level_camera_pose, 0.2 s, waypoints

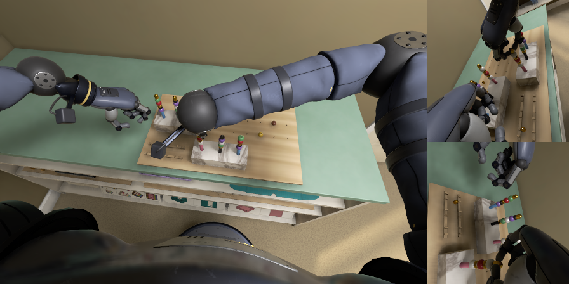R -40 451 302, 30 94 12, -61 10 78, 1, tips 20 34 106, 19 56 108, 7 45 62, -10 43 56, -22 42 51. L -226 447 318, 3 100 -6, -89 0 -46, 11, tips 18 -29 106, 18 -65 108, 6 -43 74, -10 -41 66, -22 -39 60. Base. Head 8 60. Camera 608, 0 86 50, 100 0 0
R490613325530594512439510578001t500500500i500500500m500500500r500500500l500500500 L443612329503600494411500454011t500500500i500500500m500500500r500500500l500500500 B500500500 E500500

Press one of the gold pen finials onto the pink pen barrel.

R490614326530594512439510578000t501511495i502490494m500499501l501499501 L444612329503600494411500454011t500500501
